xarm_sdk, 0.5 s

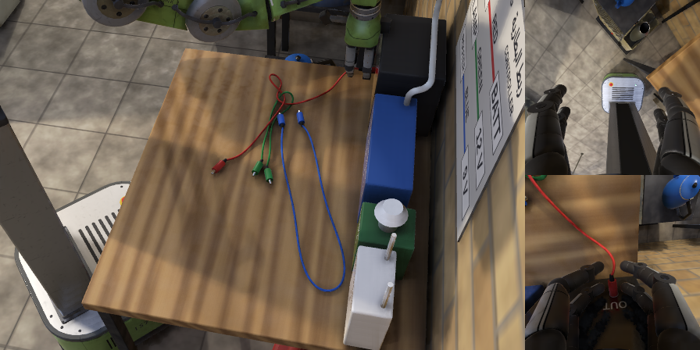R 629 -320 56, 7 -1 -100, 74 67 5, 22, tips 18 -19 146, 18 19 146, -18 20 146, -18 -20 146. L 370 117 138, 0 0 -100, 0 -100 0, 126, tips 18 74 147, 18 -74 147, -18 -74 147, -18 74 147. Base. Camera -70 -1006 934, 33 51 -80, 83 -56 -1
right.set_servo_cartesian([628.9, -319.9, 56.1, 177.1, 3.1, 132.0])
right.set_gripper_position(147)
right.move_thumb(18.4, -19.0, 146.0)
right.move_index(18.4, 18.8, 146.0)
right.move_middle(-18.4, 19.9, 146.1)
right.move_ring(-18.4, -19.8, 146.2)
left.set_servo_cartesian([370.1, 117.2, 137.7, -180.0, 0.1, 0.0])
left.set_gripper_position(850)
left.move_thumb(18.4, 74.0, 146.6)
left.move_index(18.4, -74.1, 146.5)
left.move_middle(-18.4, -74.1, 146.5)
left.move_ring(-18.4, 74.1, 146.5)
base.move(0.0, 0.0, 0.0)

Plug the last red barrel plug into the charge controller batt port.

right.set_servo_cartesian([591.5, -313.5, 87.8, 177.5, 2.8, 120.9])
right.set_gripper_position(206)
right.move_thumb(18.4, -23.2, 146.8)
right.move_index(18.4, 23.8, 147.0)
right.move_middle(-18.4, 22.8, 147.0)
right.move_ring(-18.4, -23.8, 147.2)
left.set_servo_cartesian([370.5, 117.1, 137.5, -180.0, 0.0, 0.0])
base.move(0.2, -0.1, 0.0)
